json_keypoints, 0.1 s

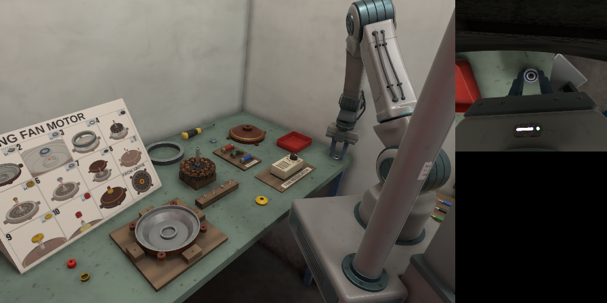R 486 -94 18, 0 0 -100, -71 -70 0, 30. Camera -415 515 590, 85 -16 -51, -16 -99 5
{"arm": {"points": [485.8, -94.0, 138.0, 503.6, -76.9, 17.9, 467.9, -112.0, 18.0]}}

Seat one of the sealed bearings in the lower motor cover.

{"arm": {"points": [485.7, -93.9, 138.9, 493.1, -87.2, 18.9, 478.6, -101.5, 18.9]}}
